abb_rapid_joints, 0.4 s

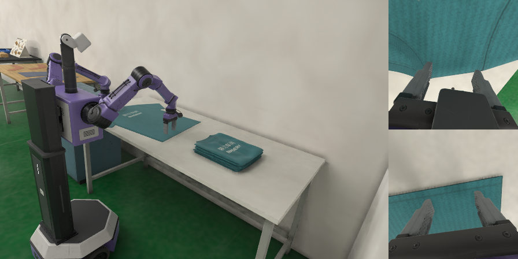R joints 144 20 10 94 -11 -63 -67, 536 -289 47, 0 -1 -100, -99 -14 0, 76. L joints 155 49 15 115 -39 -74 -30, 450 322 46, 0 0 -100, -99 -14 0, 76. Torso joints 613. Base. Camera -569 -1343 696, 73 56 -38, 64 -77 9
T_ROB_R: MoveAbsJ [143.7,20.2,10.2,94.3,-11.2,-63.4,-67.2], vmax, fine, tool0;
T_ROB_R: g_MoveTo 75.7;
T_ROB_L: MoveAbsJ [155.5,49.3,14.9,114.8,-39.2,-74.4,-29.6], vmax, fine, tool0;
T_ROB_L: g_MoveTo 76.0;
Set_torso [612.5];
Set_base [0.0,0.0,0.0];

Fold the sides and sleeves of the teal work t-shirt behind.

T_ROB_R: MoveAbsJ [142.2,20.1,10.1,94.4,-12.1,-61.4,-67.5], vmax, fine, tool0;
T_ROB_L: MoveAbsJ [153.7,49.5,14.9,114.9,-41.1,-72.6,-29.6], vmax, fine, tool0;
